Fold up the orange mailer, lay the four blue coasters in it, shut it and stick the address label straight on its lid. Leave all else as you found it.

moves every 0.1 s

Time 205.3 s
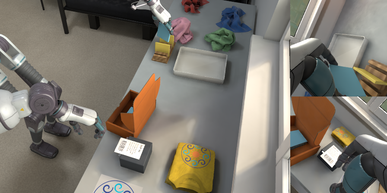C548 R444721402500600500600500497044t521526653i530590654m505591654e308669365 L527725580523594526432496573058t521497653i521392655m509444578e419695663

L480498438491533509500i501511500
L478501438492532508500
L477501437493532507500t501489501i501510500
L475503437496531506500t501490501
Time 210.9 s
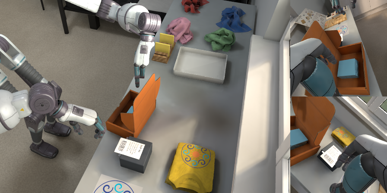C548 R444721402500600501600500497044t521526653i530590654m505591654e308669365 L494725490487599497501503600072t522505653i521379654m509446593e445709602

L530495561500478516500
L531497560500478515500
L529496556500479514500
L518497535500487509500
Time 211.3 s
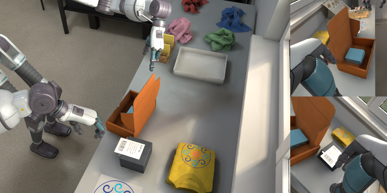C548 R444721402500600501600500497044t521526653i530590654m505591654e308669365 L505723514468594490471501596072t522505653i521379654m509446593e442707618

L506500513
hold
hold
hold
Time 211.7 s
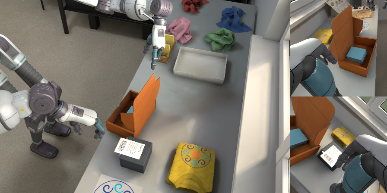C548 R444721402500600501600500497044t521526653i530590654m505591654e308669365 L505723515468594490470500595072t522505653i521379654m509446593e441707620

L500500500500500500500
Lt500501500m500500501
Lt500503500i502497500m499499514
Lt500506500i505494500m498487539
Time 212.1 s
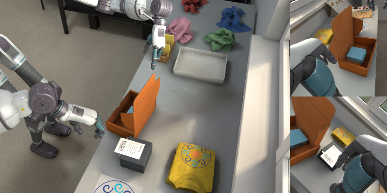C548 R444721402500600501600500497044t521526653i530590654m505591654e308669365 L505723515468594489470500595075t522507653i522377654m508446601e441707620

Lt500507499i508493499m497452556
Lt500506499i507495499m498428545
Lm499438522
hold
